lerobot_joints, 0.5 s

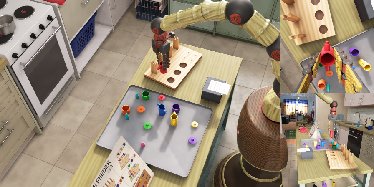R joints 25 21 25 77 -4 58 -68, 605 -279 238, -5 -4 -100, -72 70 1, 36. Torso joints 249. Base. Camera 557 1012 1580, 9 -63 -77, -100 -6 -7
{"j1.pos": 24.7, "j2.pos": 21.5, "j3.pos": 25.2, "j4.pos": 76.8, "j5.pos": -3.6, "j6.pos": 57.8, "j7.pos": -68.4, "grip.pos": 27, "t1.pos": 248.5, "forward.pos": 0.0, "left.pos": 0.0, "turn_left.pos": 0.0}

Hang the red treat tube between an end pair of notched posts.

{"j1.pos": 32.0, "j2.pos": 35.3, "j3.pos": 20.0, "j4.pos": 62.2, "j5.pos": -5.6, "j6.pos": 62.6, "j7.pos": -82.8, "grip.pos": 23, "t1.pos": 248.5, "forward.pos": -0.1, "left.pos": -0.2, "turn_left.pos": 0.0}
